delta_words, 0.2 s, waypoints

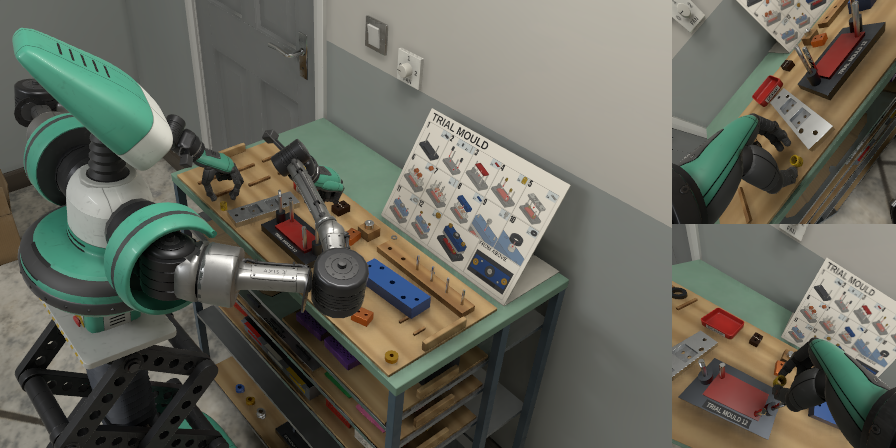R -39 970 1347, -13 98 16, 79 0 61, 5, tips 16 33 124, 16 60 126, 7 44 65, -10 42 58, -22 41 53. L -285 1067 1514, -1 100 0, -96 -1 -29, 32, tips 15 -23 124, 24 -71 125, 7 -70 125, -10 -40 66, -21 -39 59. Base. Camera 1121, 0 61 79, 100 0 0

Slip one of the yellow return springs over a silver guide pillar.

R left 36 down 11 away 44 tipright 1 close 5t501506499i500496499m500500501r501500501l500500500 L right 0 tipaway 0 open 1t500500500i500500500m500500500r500500499l500500500 B500500500
